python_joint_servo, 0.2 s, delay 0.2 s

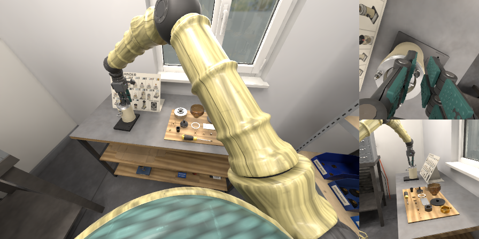R joints 126 -9 33 70 -24 -61 145, 847 149 198, 0 0 -100, -96 26 0, 19. Torso joints 614. Camera 130 -21 666, 69 -18 -70, -26 -97 0
arm.servo_j([2.197, -0.165, 0.568, 1.217, -0.419, -1.059, 2.527])
arm.gripper.move(0.019)
torso.move(0.614)

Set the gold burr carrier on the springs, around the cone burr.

arm.servo_j([2.275, -0.056, 0.588, 1.337, -0.468, -1.060, 2.400])
arm.gripper.move(0.028)
torso.move(0.612)
